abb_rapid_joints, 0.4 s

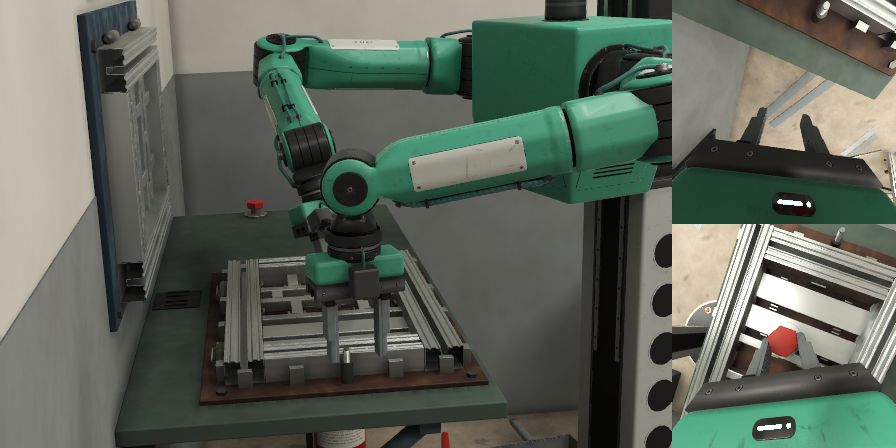R joints 95 16 -107 96 105 -53 -29, 530 90 94, -10 39 -92, 97 22 -1, 37. L joints 98 54 -107 83 -84 79 111, 655 416 111, 0 0 -100, -99 11 0, 50. Torso joints 606. Base. Camera 1105 1434 563, -37 -89 -26, -92 40 -4
T_ROB_R: MoveAbsJ [95.1,15.6,-106.8,96.1,105.2,-53.1,-28.8], vmax, fine, tool0;
T_ROB_R: g_MoveTo 37.1;
T_ROB_L: MoveAbsJ [97.9,54.4,-107.4,82.9,-84.1,79.4,110.7], vmax, fine, tool0;
T_ROB_L: g_MoveTo 50.0;
Set_torso [606.1];
Set_base [0.0,0.0,0.0];

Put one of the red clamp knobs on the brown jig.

T_ROB_R: MoveAbsJ [91.6,-0.9,-103.5,73.0,109.0,-57.0,-34.6], vmax, fine, tool0;
T_ROB_R: g_MoveTo 27.5;
T_ROB_L: MoveAbsJ [97.9,54.4,-107.4,82.9,-84.1,79.4,110.8], vmax, fine, tool0;
Set_torso [607.6];
Set_base [0.1,0.0,0.0];
